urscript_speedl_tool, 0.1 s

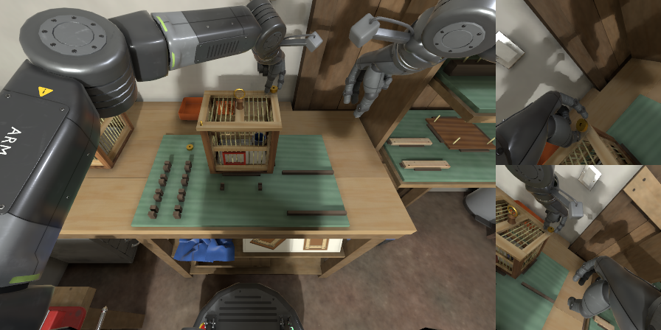R 229 268 376, 0 100 0, 0 0 100, 30, tips 15 24 125, 24 69 125, 6 69 125, -10 40 66, -21 39 60. L 75 338 561, 2 100 4, -26 5 -96, 4, tips -1 -33 124, 31 -60 125, 7 -44 69, -10 -42 61, -22 -40 56. Base. Head 0 50. Camera 1396, 0 79 62, 100 0 0

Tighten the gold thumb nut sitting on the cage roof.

speedl(in_tool([0.000, 0.000, 0.000, 0.00, 0.00, 0.00]), a=5) # right
rq_move(175) # right
set_thumb([0.000, 0.000, 0.000]) # right
set_index([0.000, 0.000, 0.000]) # right
set_middle([0.000, 0.000, 0.000]) # right
set_ring([0.000, 0.000, 0.000]) # right
set_little([0.000, 0.000, 0.000]) # right
speedl(in_tool([0.000, 0.000, 0.000, 0.00, 0.00, 0.00]), a=5) # left
rq_move(216) # left
set_thumb([0.059, 0.029, -0.001]) # left
set_index([-0.067, -0.034, 0.000]) # left
set_middle([0.000, 0.000, 0.000]) # left
set_ring([0.000, 0.000, 0.000]) # left
set_little([0.000, 0.000, 0.000]) # left
set_base([0.000, 0.000, 0.00])
set_head([0.00, 0.00])
